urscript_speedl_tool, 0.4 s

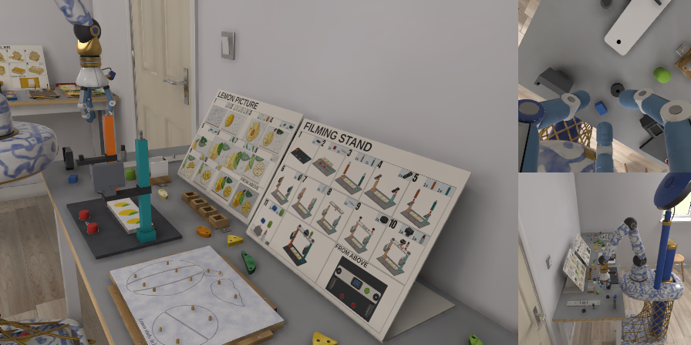R -490 297 1306, 1 100 0, 64 -1 -77, 34, tips 0 -25 146, 22 13 147, -22 12 146. Base. Camera 476, 1 33 94, 100 -4 0

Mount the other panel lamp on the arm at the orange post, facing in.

speedl(in_tool([0.038, -0.117, 0.112, -0.01, -0.02, 0.36]), a=5)
rq_move(194)
set_thumb([0.000, 0.000, 0.000])
set_index([0.000, 0.000, 0.000])
set_middle([0.000, 0.000, 0.000])
set_base([0.000, 0.000, 0.000])
